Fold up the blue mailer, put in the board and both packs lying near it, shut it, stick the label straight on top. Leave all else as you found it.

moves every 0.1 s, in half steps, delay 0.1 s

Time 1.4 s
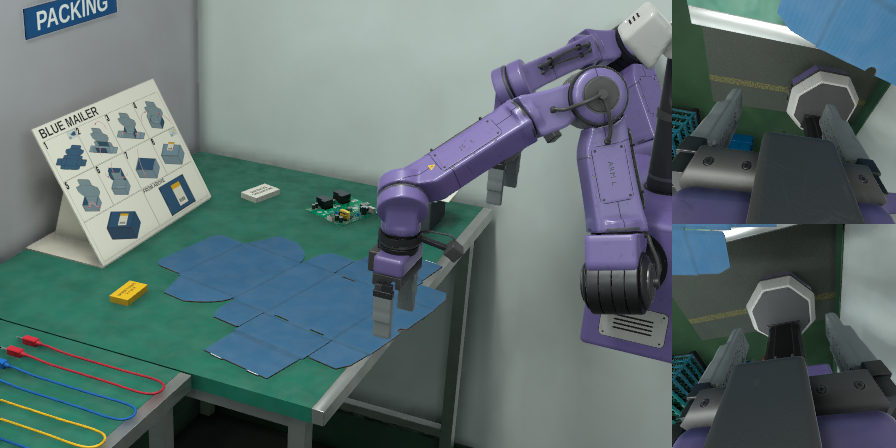C524 R585688715500600500542500591094e649628769 L529709623500600500543500591094e602617641

hold
R500496500 L500496500
R500484500e500484500 L500484500e500484500
R500466500e500466500 L500466500e500466500
R500448500e500450500 L500448500e500450500
R500434500e502440498 L500434500e504442498
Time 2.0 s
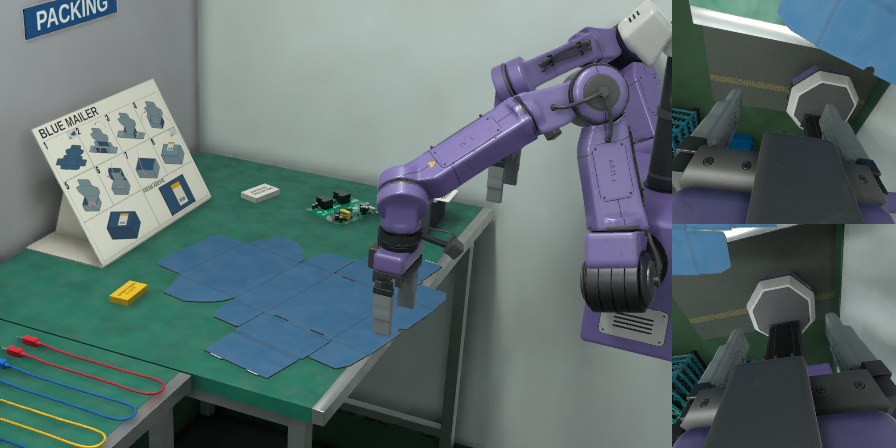C524 R585685715500600500542500591094e649624769 L529706623500600500542500591094e602613641

R500432500e502438496 L500432500e504440498
R500436500e502440498 L500436500e502440498
R502438500e500440498 L500438500e502442500
R500442500e500442500 L500442500e500442500
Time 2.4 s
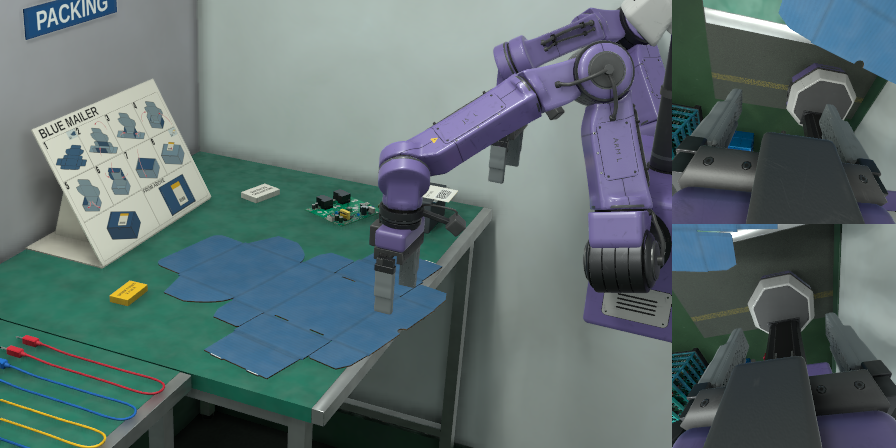C524 R585675715500600500542500591094e650615768 L529696623500600500542500591094e603604640

R500442500e500442500 L500442500e500442500
R500444500e500442500 L500442500e500442500
R500444500e500444500 L500444500e500442500
R500452500e498446502 L500452500e496444502
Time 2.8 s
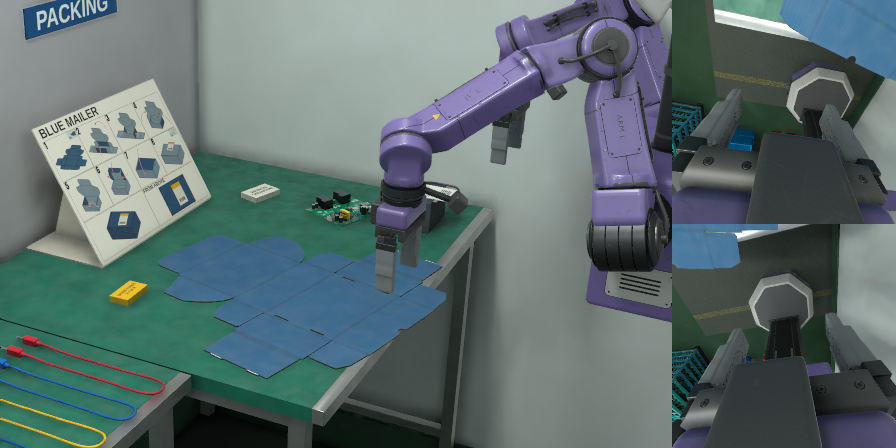C524 R585666715500600500542500591094e650606768 L529687623500600500542500591094e603595640

R500466500e496456504 L500466500e494454501
hold
hold
R500498500
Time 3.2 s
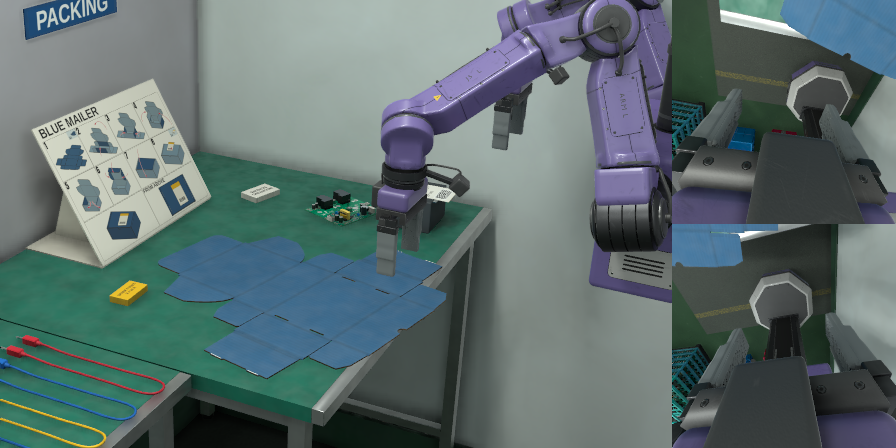C524 R585661715500600500542500591094e649600769 L529682623500600500543500591094e602589641

hold
hold
Le501496492
Le501490474
Le501484460
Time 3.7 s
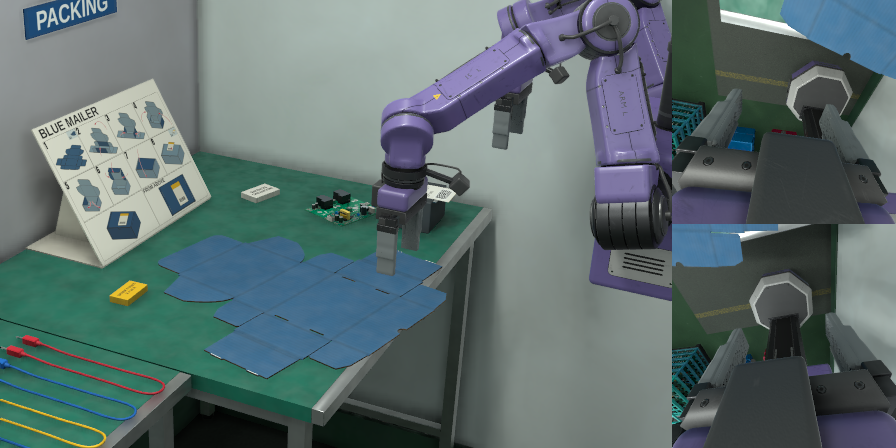C524 R585661715500600500542500591094e649600769 L529681623500600500543500591094e602588640

hold
hold
hold
hold
